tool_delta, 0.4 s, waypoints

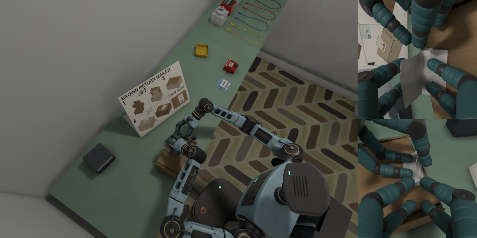R 78 977 401, -61 54 -58, -69 -1 72, 5, tips 18 -11 131, 19 11 131, -19 12 131, -19 -10 131. L 34 968 352, -50 70 52, 48 72 -51, 24, tips 18 20 132, 19 -20 131, -19 -20 131, -19 20 131. Base. Camera 1094, 7 89 45, 100 -8 0

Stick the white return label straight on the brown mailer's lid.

R493500505501499501499t500500500i500500499m500498500r500500500 L505525502502500499499t500499499i500500500m500500500r500500501 B500500500
